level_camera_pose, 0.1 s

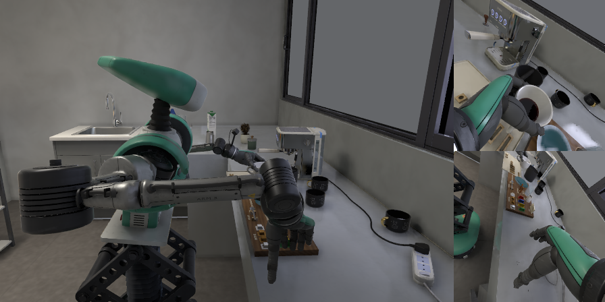R 109 353 510, 0 100 0, 43 0 90, 96, tips 15 -12 123, 21 106 124, 4 106 125, -13 107 122, -28 104 102. L 166 410 1275, 67 50 -55, -59 -9 -80, 89, tips 15 10 123, 21 -99 126, 4 -90 125, -12 -92 121, -28 -94 108. Base. Camera 1395, 0 25 97, 100 -1 0
R527588377500600500543500590096t500500500i500500500m500500500r500500500l500500500 L542603569567550445441491420089t500500500i500500500m500500500r500500500l500500500 B500500500

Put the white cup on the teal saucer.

L542604559557550434428491431075t503476503i500512502m500502500
